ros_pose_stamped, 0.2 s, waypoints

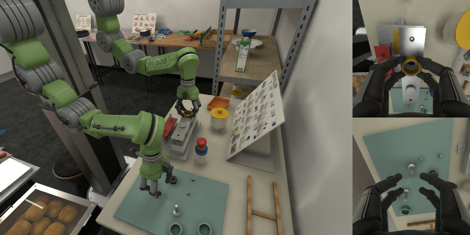R 488 -258 94, 0 0 -100, 15 99 0, 37, tips 18 -27 147, 18 26 147, -18 26 147, -18 -26 146. L 480 95 140, 0 0 -100, 100 0 0, 18, tips 20 16 145, 18 -18 145, -18 -18 145, -18 18 145. Camera 682 -530 633, -31 72 -62, 93 35 -5
right_pose: {position: {x: 0.4882, y: -0.2579, z: 0.0942}, orientation: {x: -0.075, y: -0.997, z: -0.002, w: 0.001}}
right_gripper: {position: 0.0366}
right_thumb: {thumb_x: 0.0183, thumb_y: -0.0265, thumb_z: 0.1469}
right_index: {index_x: 0.0184, index_y: 0.0261, index_z: 0.1468}
right_middle: {middle_x: -0.0184, middle_y: 0.0256, middle_z: 0.1468}
right_ring: {ring_x: -0.0184, ring_y: -0.0258, ring_z: 0.1464}
left_pose: {position: {x: 0.4799, y: 0.0946, z: 0.1401}, orientation: {x: 0.708, y: 0.706, z: 0.002, w: 0.001}}
left_gripper: {position: 0.0178}
left_thumb: {thumb_x: 0.0200, thumb_y: 0.0162, thumb_z: 0.1447}
left_index: {index_x: 0.0184, index_y: -0.0177, index_z: 0.1453}
left_middle: {middle_x: -0.0184, middle_y: -0.0179, middle_z: 0.1454}
left_ring: {ring_x: -0.0184, ring_y: 0.0183, ring_z: 0.1454}

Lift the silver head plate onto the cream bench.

right_pose: {position: {x: 0.4881, y: -0.2580, z: 0.0943}, orientation: {x: -0.075, y: -0.997, z: -0.002, w: 0.001}}
right_gripper: {position: 0.0369}
right_thumb: {thumb_x: 0.0183, thumb_y: -0.0264, thumb_z: 0.1468}
right_index: {index_x: 0.0184, index_y: 0.0266, index_z: 0.1467}
right_middle: {middle_x: -0.0184, middle_y: 0.0259, middle_z: 0.1468}
right_ring: {ring_x: -0.0184, ring_y: -0.0253, ring_z: 0.1469}
left_pose: {position: {x: 0.4789, y: 0.1013, z: 0.1598}, orientation: {x: 0.713, y: 0.702, z: -0.001, w: 0.001}}
left_gripper: {position: 0.0032}
left_thumb: {thumb_x: 0.0180, thumb_y: -0.0127, thumb_z: 0.1278}
left_index: {index_x: 0.0184, index_y: 0.0252, index_z: 0.1166}
left_middle: {middle_x: -0.0184, middle_y: 0.0259, middle_z: 0.1157}
left_ring: {ring_x: -0.0184, ring_y: -0.0253, ring_z: 0.1155}
